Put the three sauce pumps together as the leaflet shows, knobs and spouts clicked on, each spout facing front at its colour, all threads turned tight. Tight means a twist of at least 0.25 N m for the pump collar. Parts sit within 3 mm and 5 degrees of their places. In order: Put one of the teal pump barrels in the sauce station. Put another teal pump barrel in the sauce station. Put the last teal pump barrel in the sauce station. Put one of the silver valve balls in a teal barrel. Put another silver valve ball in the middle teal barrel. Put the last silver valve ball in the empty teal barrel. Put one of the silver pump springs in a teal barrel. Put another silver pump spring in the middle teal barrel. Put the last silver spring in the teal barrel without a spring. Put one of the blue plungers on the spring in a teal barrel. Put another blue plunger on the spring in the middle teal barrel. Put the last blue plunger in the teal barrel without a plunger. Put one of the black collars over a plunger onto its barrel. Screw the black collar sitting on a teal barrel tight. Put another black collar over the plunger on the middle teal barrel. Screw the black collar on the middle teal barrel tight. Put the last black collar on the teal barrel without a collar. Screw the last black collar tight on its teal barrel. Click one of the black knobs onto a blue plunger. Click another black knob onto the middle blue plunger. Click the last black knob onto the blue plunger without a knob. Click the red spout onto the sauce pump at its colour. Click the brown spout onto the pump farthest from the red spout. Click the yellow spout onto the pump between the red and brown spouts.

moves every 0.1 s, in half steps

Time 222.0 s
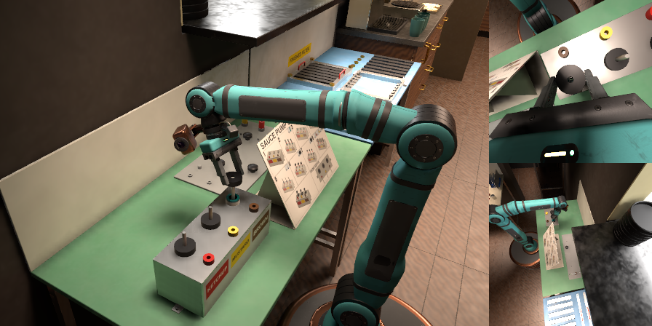C533 R499667482534590472436500423053

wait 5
R502498501
hold
hold
hold
R504504501
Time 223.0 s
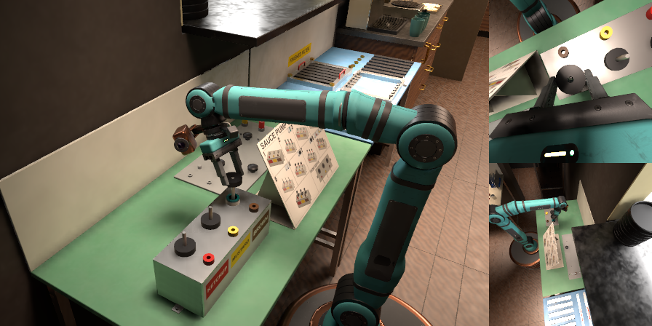C533 R499667482534590472436500423053

R504512501
R504524501
R502532499
R502532499
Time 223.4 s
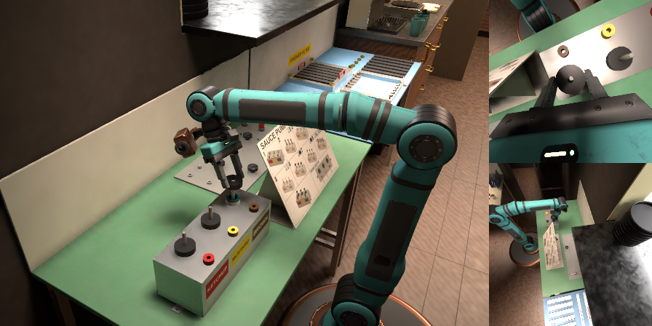C533 R499670482534590472436500423053

R502526499
R502516499
hold
hold
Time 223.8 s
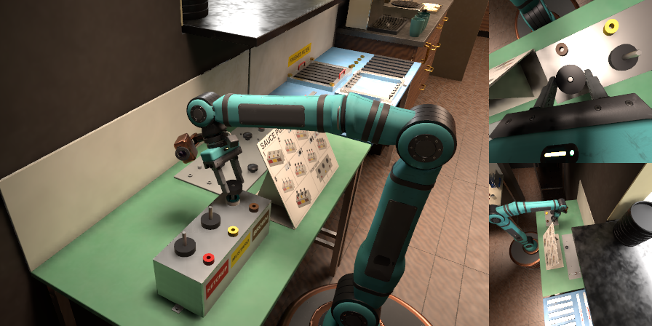C533 R499674482534590472436500423053

hold
hold
R502514499
R502528499
R502538499
